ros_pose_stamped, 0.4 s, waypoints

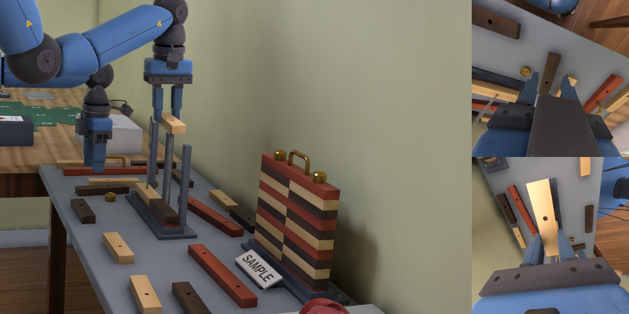R 527 -38 244, 4 3 -100, -100 0 -4, 29. L 420 191 76, 0 0 -100, -18 98 0, 46. Base. Camera 84 -1489 520, 38 90 -23, 93 -37 9
right_pose: {position: {x: 0.5268, y: -0.0385, z: 0.2444}, orientation: {x: -0.707, y: 0.707, z: -0.005, w: 0.024}}
right_gripper: {position: 0.0290}
left_pose: {position: {x: 0.4201, y: 0.1906, z: 0.0756}, orientation: {x: 0.091, y: -0.996, z: -0.001, w: 0.000}}
left_gripper: {position: 0.0460}
base: {forward: 0.0000, left: 0.0000, turn_left: 0.000}

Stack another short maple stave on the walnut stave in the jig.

right_pose: {position: {x: 0.5261, y: -0.0386, z: 0.2351}, orientation: {x: -0.707, y: 0.707, z: -0.005, w: 0.024}}
right_gripper: {position: 0.0000}
left_pose: {position: {x: 0.4203, y: 0.1906, z: 0.0755}, orientation: {x: 0.091, y: -0.996, z: -0.001, w: 0.001}}
base: {forward: -0.0001, left: 0.0001, turn_left: 0.000}
